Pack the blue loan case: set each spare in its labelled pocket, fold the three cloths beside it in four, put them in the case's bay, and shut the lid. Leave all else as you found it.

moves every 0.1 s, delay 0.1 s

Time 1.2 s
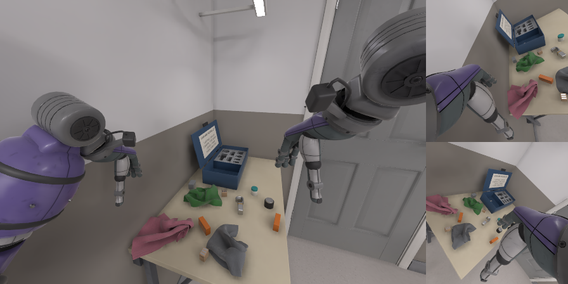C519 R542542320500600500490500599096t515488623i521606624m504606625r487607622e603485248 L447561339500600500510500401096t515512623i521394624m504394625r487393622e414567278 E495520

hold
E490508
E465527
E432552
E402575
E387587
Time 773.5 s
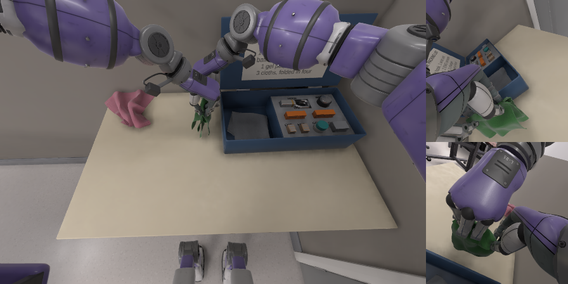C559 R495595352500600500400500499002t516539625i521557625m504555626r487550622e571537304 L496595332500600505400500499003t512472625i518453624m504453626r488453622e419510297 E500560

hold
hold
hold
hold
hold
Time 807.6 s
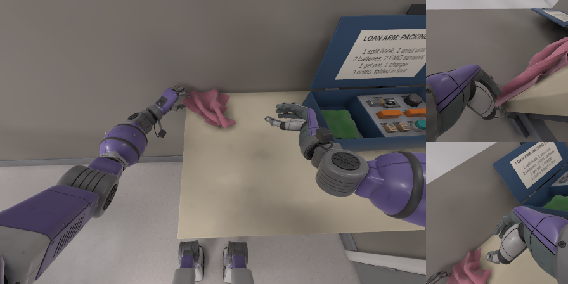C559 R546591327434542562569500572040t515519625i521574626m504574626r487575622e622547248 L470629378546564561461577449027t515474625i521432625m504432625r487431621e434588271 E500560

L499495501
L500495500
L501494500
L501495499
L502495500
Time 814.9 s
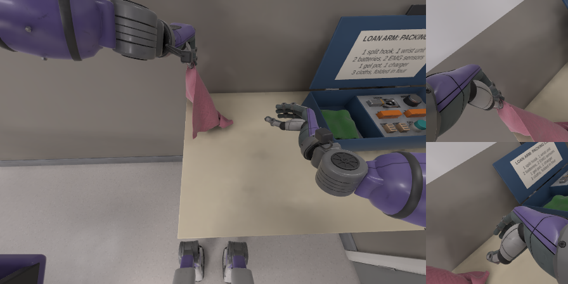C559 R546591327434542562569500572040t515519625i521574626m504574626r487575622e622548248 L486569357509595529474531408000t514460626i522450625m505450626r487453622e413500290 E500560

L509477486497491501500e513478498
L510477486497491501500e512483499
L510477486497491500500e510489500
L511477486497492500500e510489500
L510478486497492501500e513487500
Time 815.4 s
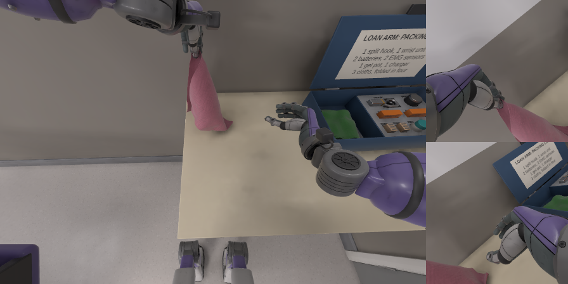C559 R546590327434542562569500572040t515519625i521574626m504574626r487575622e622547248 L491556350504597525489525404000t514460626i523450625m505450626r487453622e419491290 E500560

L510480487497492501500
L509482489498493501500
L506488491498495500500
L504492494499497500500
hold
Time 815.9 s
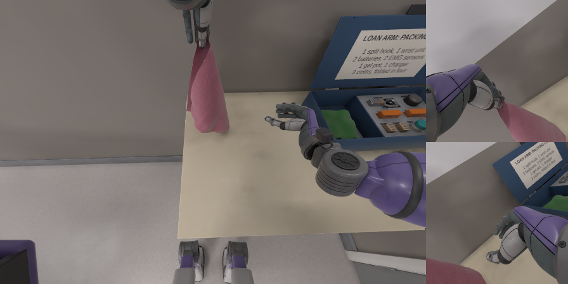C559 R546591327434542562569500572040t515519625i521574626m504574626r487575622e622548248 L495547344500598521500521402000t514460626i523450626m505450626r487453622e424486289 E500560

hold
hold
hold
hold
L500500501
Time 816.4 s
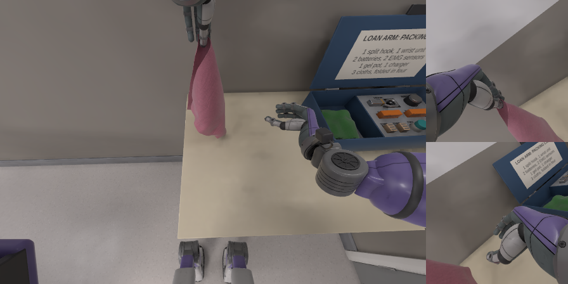C559 R546591327434542562569500572040t515519625i521574626m504574626r487575622e622548248 L496547343500598521501521402000t514460626i523450626m505450626r487453622e425486289 E500560

hold
hold
hold
hold
hold
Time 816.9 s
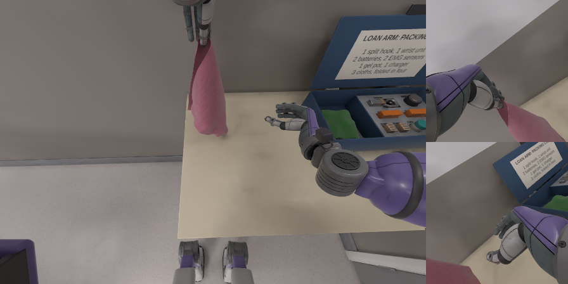C559 R546591327434542562569500572040t515519625i521574626m504574626r487575622e622548248 L496547344500598521501521402000t514460626i523450626m505450626r487453622e425486289 E500560

hold
hold
hold
hold
hold
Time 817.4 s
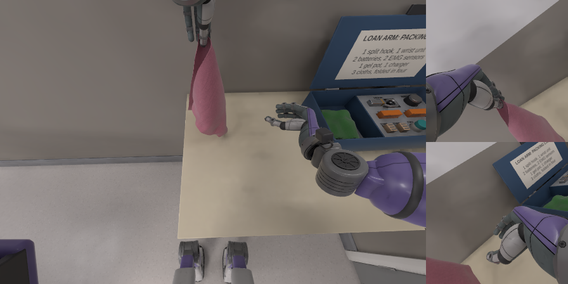C559 R546591327434542562569500572040t515519625i521574626m504574626r487575622e622548248 L496547344500598521501521402000t514460626i523450626m505450626r487453622e425486289 E500560

hold
hold
hold
hold
hold
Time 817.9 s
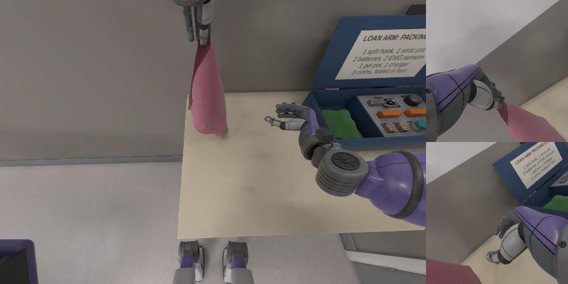C559 R546591327434542562569500572040t515519625i521574626m504574626r487575622e622548248 L496547344500598521501521402000t514460626i523450626m505450626r487453622e425486289 E500560

hold
R499500499 L500499500499498500500
R497501498 L500499500499495500500
R496501496500501500500 L501499500499493499500
R495501495 L502499500498491499500
R494502495500501500500 L502499500498489499500
R494502495 L502498500498488499500e515494502
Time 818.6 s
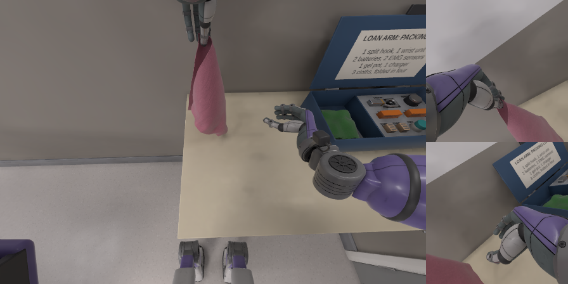C559 R544591326435542563570500572040t515519625i521574626m504574626r487575622e621550249 L496546344499598519513519403000t514460626i523450626m505450626r487453622e429485291 E500560

R494502495500501500500 L501498500498489499500
R493502494500501500500 L501498500497489500500
R493502495500501500500 L501499500497488500500
R493502495500501500500 L502499501498488499500
R494502495 L502499501498488499500
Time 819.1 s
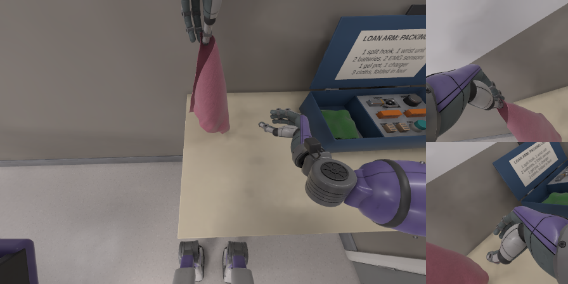C559 R541592323436542564571500570040t515519625i521574626m504574626r487575622e620554250 L497546343496599514534514407000t514460626i523450626m505450626r487453622e437483292 E500560

R494502494500501500500 L501499500498488499500
R493502495500501500500 L502499500498489499500
R493502495500501500500 L502499500498489499500
R493502495500501500500 L501499500498488499500
R493502495500501500500 L501499500498488500500
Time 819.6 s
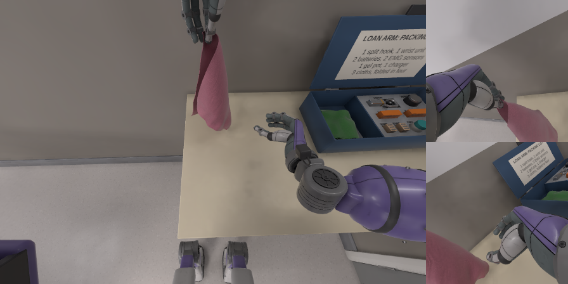C559 R538593320437542565572500569040t515519625i521574626m504574626r487575622e617558251 L497545343496599509553510416000t515460626i523450626m505450626r487453622e443484294 E500560

R493502495500501500500 L501499500498488500500
R494502495500501500500 L501500500498489499500
R493502495500501500500 L501500500498489498500
R493502495500501500500 L501500500498489499500
R493502495500501500500 L501500500498488499500
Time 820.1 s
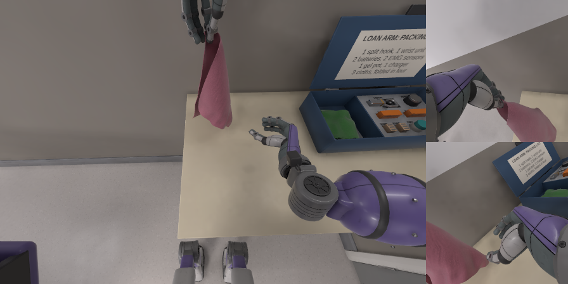C559 R534594317439542567574500568040t515519625i521574626m504574626r487575622e615562252 L498545343497600505570506429000t515459626i523450626m505450626r487453622e449485295 E500560

R493502495500501500500 L502500500498488498500
R493502496 L501500500499489497500
R494502496500501500500 L500500500499489497500
R493502495 L501500500499489497500
R493502495500501500500 L501500500499489498500
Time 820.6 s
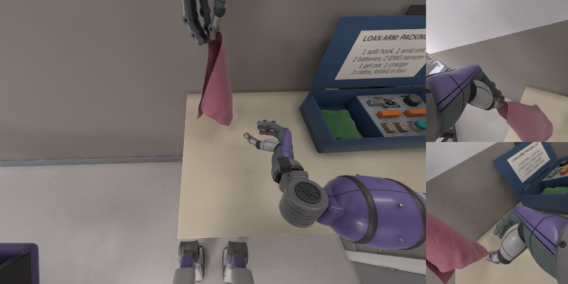C559 R531595315440542568575500566040t515519625i521574626m504574626r487575622e612567252 L499545343500600501584500445000t515459626i523450626m505450626r487453622e453487297 E500560

R493502496 L501500500499488498500
R493502496500501500500 L501500500499488497500
R493502496500501500500 L501500500499489497500
R493503495500501500500 L501500500499488498500
R493502495500501500500 L501500500499488498500
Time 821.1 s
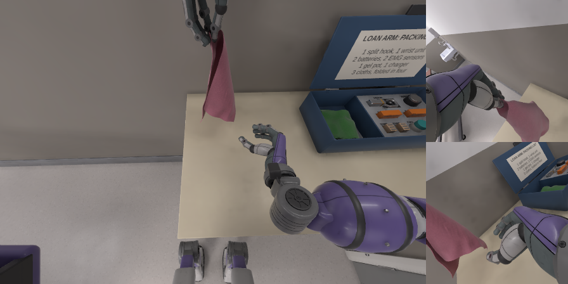C559 R527597313441542569576500565040t515519625i521574626m504574626r487575622e608572253 L499545343505600500593496464000t515459626i523450626m505451626r487453622e456489298 E500560

R493502496 L501500500499489497500
R493502496500501500500 L500500499499489497500
R493502496 L500500499499489497500e505500500
R493502496500501500500e492512495 L501500499499489498500e507497498
R494502496e492512493 L501499500499489498500
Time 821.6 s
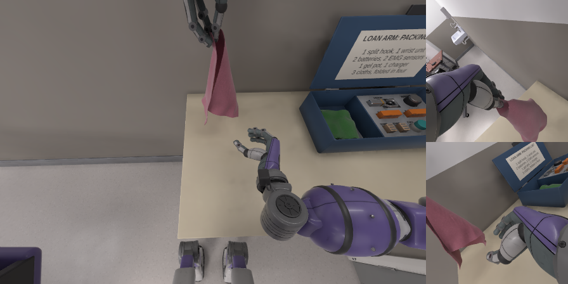C559 R523598310442542570577500564040t515519625i521574626m504574626r487575622e604577252 L500545343510600500598490485000t515459626i523449626m505451626r487453622e459490298 E500560

R494502496500501500500 L501499500499489497500
R494502497500501500500 L501501500499490497500e505498499
R495502498 L501500500499492498500
R497501498 L500499499500494499500e505494497
R498501498 L500501499
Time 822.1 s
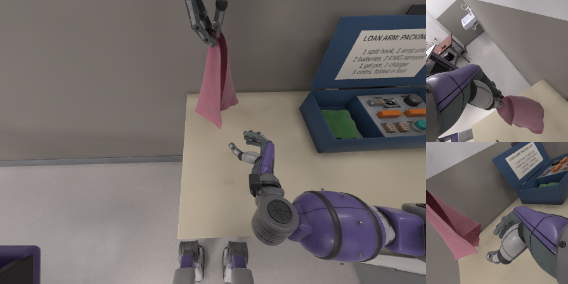C559 R520599309443543571578500563040t515519625i521574626m504574626r487575622e601581251 L501545343514599500599486502000t516459626i523449626m505451626r487453622e461489297 E500560

R499500499 L500500500500499500500
hold
hold
hold
hold
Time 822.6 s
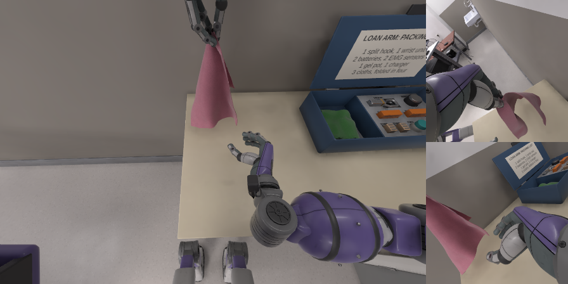C559 R520599308443543571578500563040t515519625i521574626m504574626r487575622e600581251 L501545342514599501599486504000t516459626i523449626m505451626r487453622e461488297 E500560

hold
hold
hold
hold
hold
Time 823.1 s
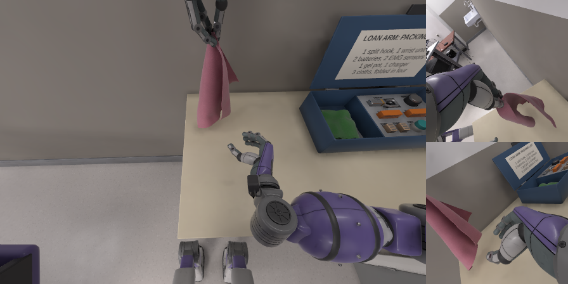C559 R520599308443543571578500563040t515519625i521574626m504574626r487575622e600581251 L501545343514599501599486504000t516459626i523449626m505451626r487453622e461488297 E500560

hold
hold
hold
hold
hold
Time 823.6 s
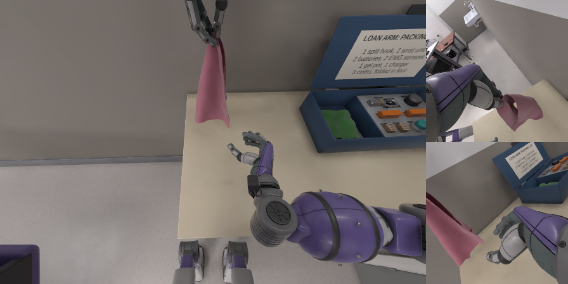C559 R520599308443543571578500563040t515519625i521574626m504574626r487575622e600581251 L501545343514599501599486504000t516459626i523449626m505451626r487453622e461488297 E500560

hold
hold
hold
hold
hold
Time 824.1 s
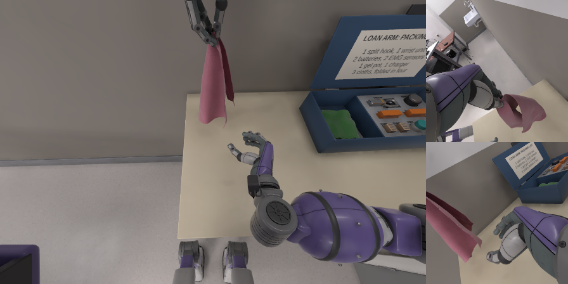C559 R520599308443543571578500563040t515519625i521574626m504574626r487575622e600581251 L501545343514599501599486504000t516459626i523449626m505451626r487453622e461488297 E500560

hold
hold
hold
hold
hold
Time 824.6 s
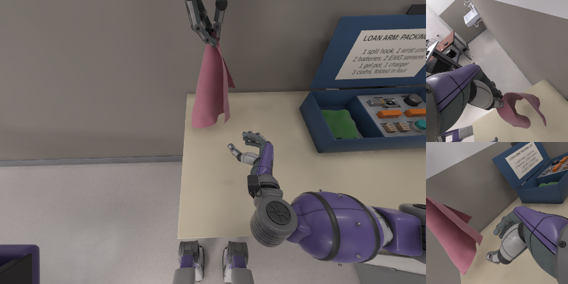C559 R520599308443543571578500563040t515519625i521574626m504574626r487575622e600581251 L501545343514599501599486504000t516459626i523449626m505451626r487453622e461488297 E500560

hold
hold
hold
hold
hold
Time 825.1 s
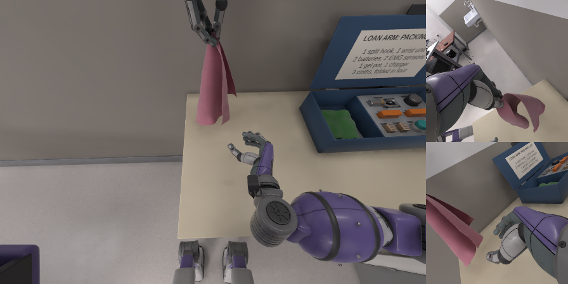C559 R520599308443543571578500563040t515519625i521574626m504574626r487575622e600581251 L501545343514599501599486504000t516459626i523449626m505451626r487453622e461488297 E500560

hold
hold
hold
hold
hold
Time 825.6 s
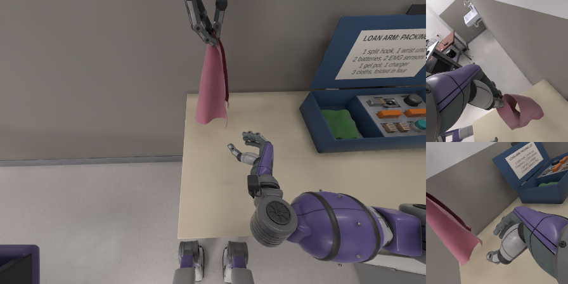C559 R520599308443543571578500563040t515519625i521574626m504574626r487575622e600581251 L501545343514599501599486504000t516459626i523449626m505451626r487453622e461488297 E500560

hold
hold
hold
hold
hold
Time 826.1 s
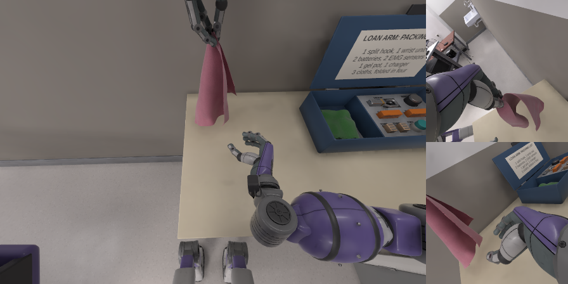C559 R520599308443543571578500563040t515519625i521574626m504574626r487575622e600581251 L501545343514599501599486504000t516459626i523449626m505451626r487453622e461488297 E500560

hold
hold
hold
hold
hold
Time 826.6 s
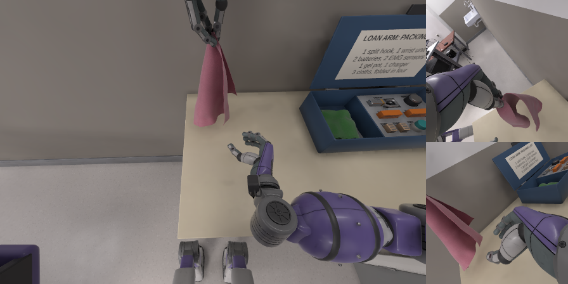C559 R520599308443543571578500563040t515519625i521574626m504574626r487575622e600581251 L501545343514599501599486504000t516459626i523449626m505451626r487453622e461488297 E500560

hold
hold
hold
hold
hold
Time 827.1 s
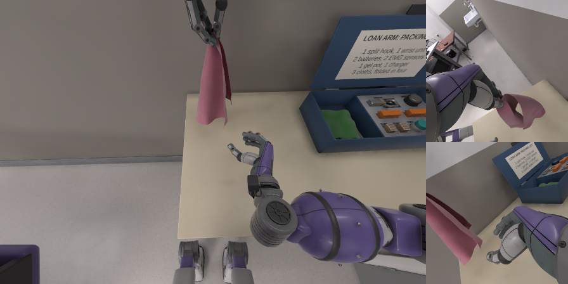C559 R520599308443543571578500563040t515519625i521574626m504574626r487575622e600581251 L501545343514599501599486504000t516459626i523449626m505451626r487453622e461488297 E500560

hold
hold
hold
hold
hold
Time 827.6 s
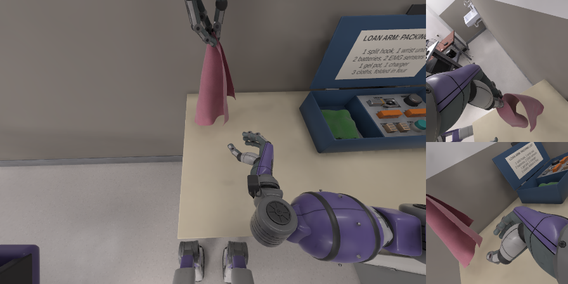C559 R520599308443543571578500563040t515519625i521574626m504574626r487575622e600581251 L501545343514599501599486504000t516459626i523449626m505451626r487453622e461488297 E500560

hold
hold
hold
hold
hold
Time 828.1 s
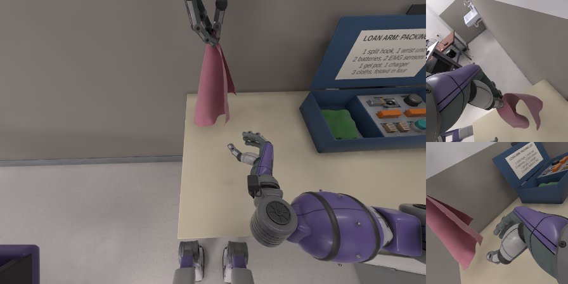C559 R520599308443543571578500563040t515519625i521574626m504574626r487575622e600581251 L501545343514599501599486504000t516459626i523449626m505451626r487453622e461488297 E500560

hold
hold
hold
hold
hold
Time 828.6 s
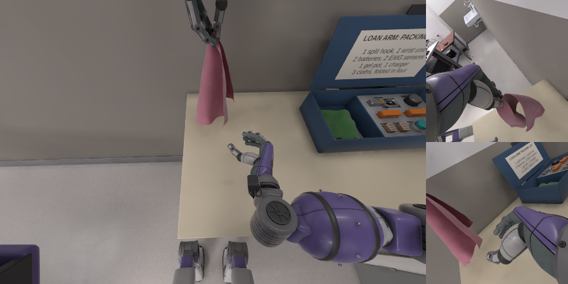C559 R520599308443543571578500563040t515519625i521574626m504574626r487575622e600581251 L501545343514599501599486504000t516459626i523449626m505451626r487453622e461488297 E500560

hold
hold
hold
hold
hold
